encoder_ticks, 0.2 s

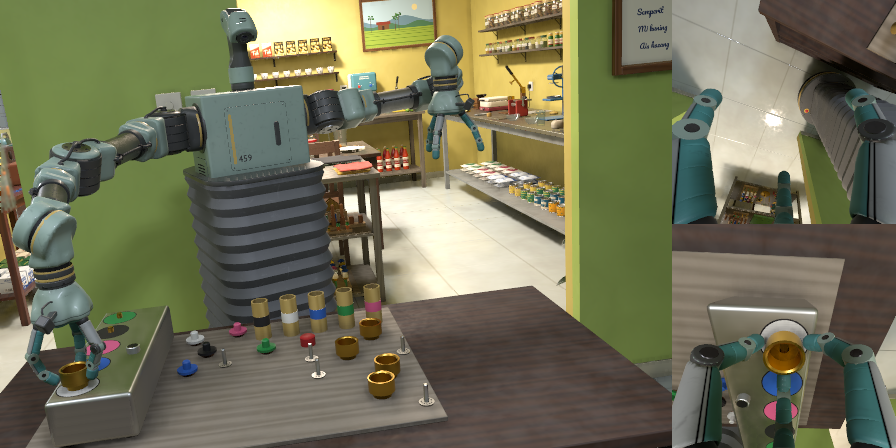R joints 86 45 -107 37 -102 90 -79, 583 -528 126, 0 0 -100, -74 -68 0, 51, tips 0 -34 147, 29 16 146, -29 16 146. L joints 115 88 -90 124 -129 141 -74, 304 439 338, 0 -1 -100, 53 -85 0, 142, tips 0 82 147, 71 -41 147, -71 -41 147. Torso joints 430. Base. Camera 1654 -521 561, -88 41 -23, 44 89 -10
3024,2561,831,2469,885,3075,1152,51,0,-34,147,29,16,146,-29,16,146,3360,3046,1020,3459,576,3657,1208,142,0,82,147,71,-41,147,-71,-41,147,430,0,0,2048

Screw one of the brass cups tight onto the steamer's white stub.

3023,2558,833,2463,885,3077,1188,43,0,-28,147,26,14,147,-25,14,147,3360,3046,1020,3458,576,3657,1208,142,0,82,147,71,-41,147,-71,-41,147,430,0,0,2048
